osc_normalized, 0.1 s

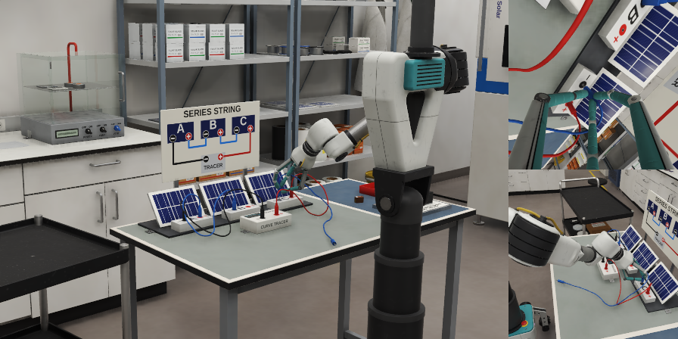R 711 -327 86, 68 -4 -73, 73 6 68, 10, tips 0 -18 199, 7 3 198, -8 2 199. Base. Camera -960 1460 687, 69 -69 -22, -70 -71 1

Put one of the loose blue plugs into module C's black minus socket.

[0.001, -0.002, -0.005, 0.000, 0.000, 0.000, 0.92, 0.000, 0.000, 0.000, 0.000, 0.000, 0.000, 0.000, 0.000, 0.000, 0.000, 0.000, 0.000]
